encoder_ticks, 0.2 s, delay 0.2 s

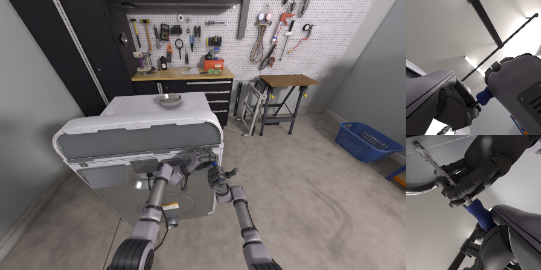R joints 35 -6 48 163 -99 83, 560 -89 964, -5 -43 90, -1 90 43, 16, tips 7 8 124, 22 41 67, 5 38 66, -11 35 61, -27 35 52. L joints 46 -5 47 122 -77 -95, 638 -58 905, 18 -98 -3, 0 3 -100, 0, tips 14 -47 122, 21 -50 125, 5 -47 124, -11 -48 122, -30 -55 109. Torso joints 262. Base. Head 0 40. Camera 244 0 1385, 76 0 -64, 0 -100 0
2450,1975,2590,3904,926,2996,16,7,8,124,22,41,67,5,38,66,-11,35,61,-27,35,52,2577,1996,2582,3438,1169,967,0,14,-47,122,21,-50,125,5,-47,124,-11,-48,122,-30,-55,109,262,0,0,2048,2049,2503

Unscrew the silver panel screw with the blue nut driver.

2457,2043,2730,3647,979,3042,20,7,8,124,22,41,59,5,45,68,-11,37,53,-27,37,53,2581,2006,2578,3445,1167,969,0,21,-82,99,19,-28,112,5,-38,118,-10,-41,119,-30,-54,108,263,0,0,2048,2049,2503
